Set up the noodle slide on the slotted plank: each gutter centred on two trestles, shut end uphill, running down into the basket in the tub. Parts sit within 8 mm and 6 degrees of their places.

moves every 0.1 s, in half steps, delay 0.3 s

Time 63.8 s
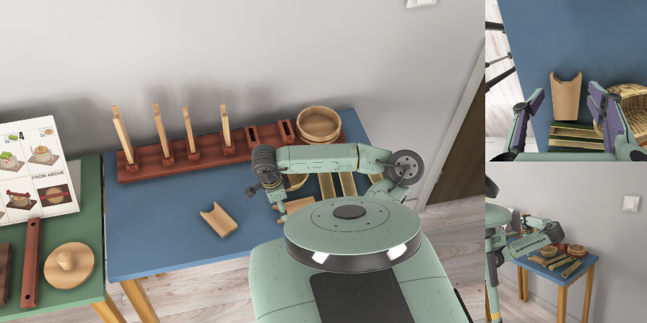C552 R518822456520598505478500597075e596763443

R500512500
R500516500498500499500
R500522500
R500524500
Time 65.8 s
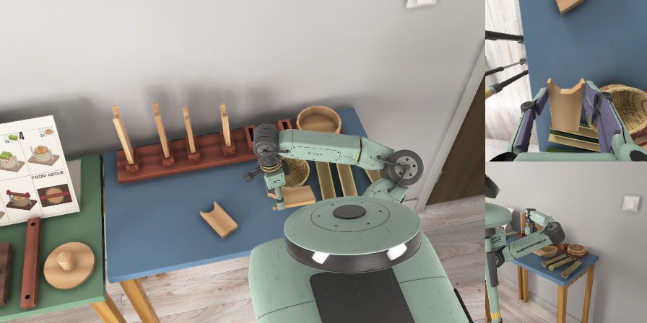C552 R515809458511599493476510597061e596764444

R485446507486500510500
R489466505491500506500
R494484501
R497492501
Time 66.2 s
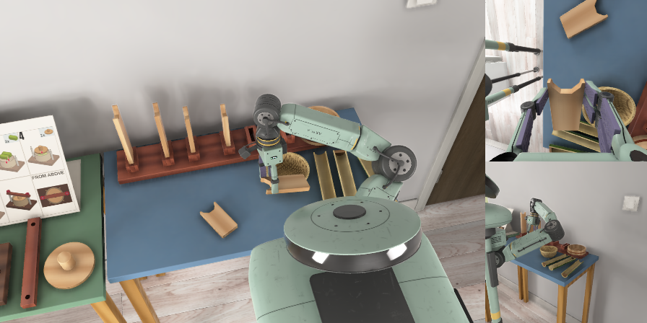C552 R510792460502598479474521594061e591762447

hold
hold
hold
R499500502499500502500
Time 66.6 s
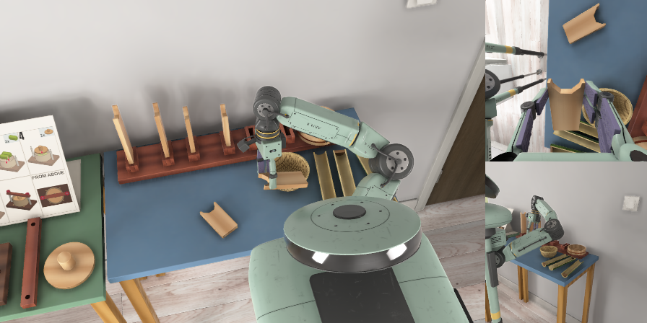C552 R509789460500597476473523594061e589762448

R493500507497500508500e502500497
R479500520495496518500e505500496
R466498539493492532500e507504497
R454494560489492548500e509514501
R451490585485494565500e514528505
R454486612482500580500e515542513
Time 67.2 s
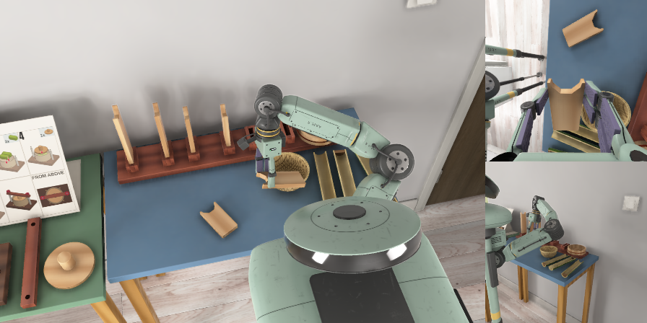C552 R507789462495596474471523593061e589762448

R466484634480508586500e516558519
R484490654481516587500e512570525
R501498664488526581500e510574524
R520508662492534572500e508568520
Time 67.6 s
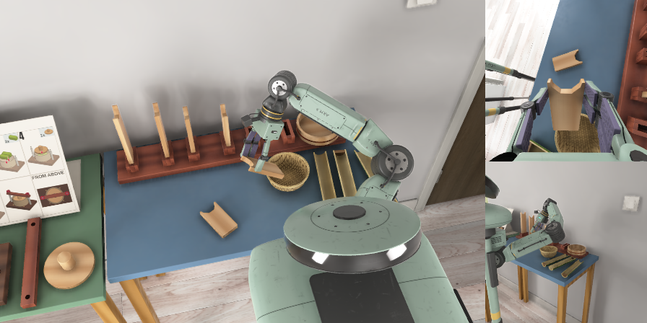C552 R497787478458583463458518589061e591766449

R530516647496536558500e507560515
R535520621499534543500e508552510
R530516586501526527500e505532503
R520510548500516514500e504518501
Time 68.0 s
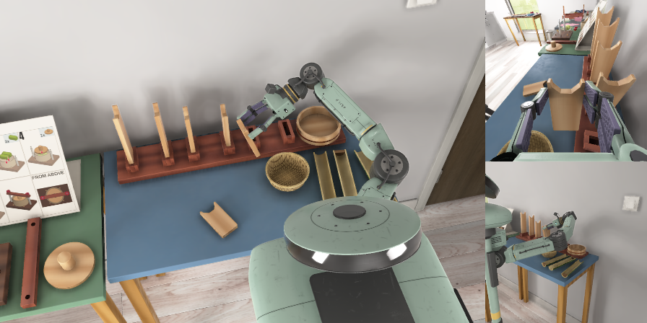C552 R497786510416542466465505593061e592780455

R506504516e502508501
R501500503e501500498
hold
hold
